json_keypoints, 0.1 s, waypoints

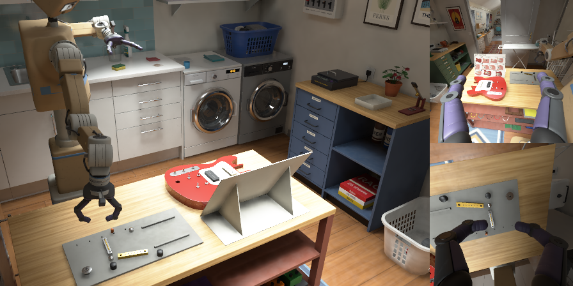R -8 -785 195, -13 2 -99, -98 13 13, 44, tips 0 -31 130, 0 30 130. L 295 -60 544, 21 -95 -21, -98 -21 0, 126, tips 0 75 146, 0 -74 147. Base. Camera -126 -1806 979, 40 79 -46, 90 -44 3
{"right": {"points": [7.5, -786.7, 314.4, 23.2, -789.0, 191.3, -39.5, -780.7, 199.6], "thumb": [0.0, -30.5, 130.1], "index": [0.0, 29.9, 130.3]}, "left": {"points": [270.0, 54.7, 569.7, 223.3, -75.4, 544.2, 366.1, -44.5, 544.0], "thumb": [0.0, 74.5, 146.0], "index": [0.0, -74.1, 146.5]}, "base": [0.0, 0.0, 0.000]}

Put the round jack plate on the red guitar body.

{"right": {"points": [-48.2, -794.9, 333.1, -25.0, -808.9, 212.0, -79.2, -775.9, 214.4], "thumb": [0.0, -30.6, 130.1], "index": [0.0, 29.5, 130.3]}, "left": {"points": [269.6, 54.3, 569.6, 223.1, -75.8, 544.1, 365.9, -44.8, 544.0]}, "base": [-0.7, 0.0, 0.000]}
